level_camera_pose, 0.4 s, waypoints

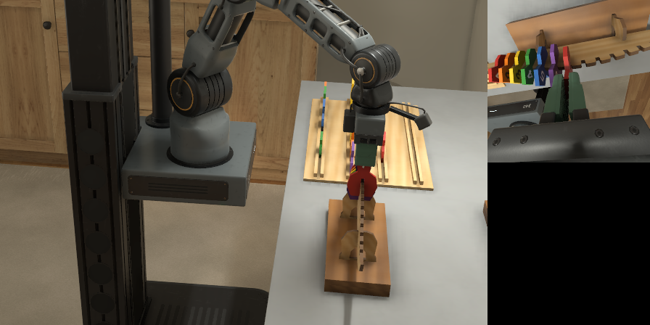R 250 690 1370, -1 100 0, -13 0 -99, 6. Base. Camera 888, 1 46 89, 100 -2 0
R562673593499600500487500401006 B500500500

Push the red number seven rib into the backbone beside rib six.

R562678593499600500487500401000
